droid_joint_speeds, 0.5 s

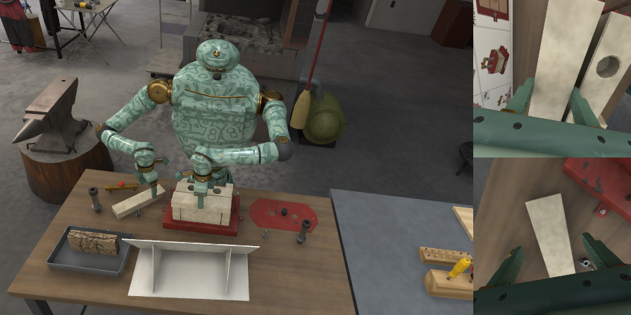R joints 30 51 -38 132 105 -134 -28, 347 -248 65, -1 0 -100, 71 70 -1, 92. L joints 99 12 -94 91 121 -105 23, 474 2 170, 1 1 -100, -100 0 -1, 56. Torso joints 286. Base. Camera 1342 89 1108, -78 2 -63, -6 99 10

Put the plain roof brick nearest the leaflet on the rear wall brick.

[-0.02, -0.01, 0.01, -0.01, -0.04, 0.02, -0.04, 0.16, 0.00, 0.00, 0.00, 0.00, 0.00, 0.00, 0.00, 0.59, 0.000, 0.000, 0.000, 0.000]
